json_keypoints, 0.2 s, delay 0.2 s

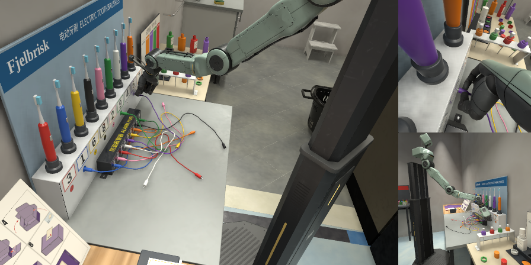R 769 154 90, 11 45 -89, 57 -76 -31, 0, tips 21 40 128, 25 65 131, 8 53 77, -13 51 68. Base. Camera -314 815 844, 55 -58 -60, -66 -75 11
{"arm": {"points": [754.9, 99.9, 196.6, 762.9, 161.3, 93.3, 774.3, 146.1, 87.1], "thumb": [21.5, 40.2, 128.2], "index": [25.5, 65.0, 130.8], "middle": [8.4, 53.3, 76.8], "ring": [-13.2, 51.3, 68.5]}, "base": [0.0, 0.0, 0.000]}

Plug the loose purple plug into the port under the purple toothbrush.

{"arm": {"points": [764.6, 109.0, 199.5, 772.9, 169.2, 95.5, 783.6, 153.6, 89.3], "thumb": [25.7, 66.3, 113.2], "index": [30.4, 40.0, 112.0], "middle": [8.4, 53.4, 76.3], "ring": [-14.2, 51.3, 67.5]}, "base": [0.1, 0.0, 0.000]}
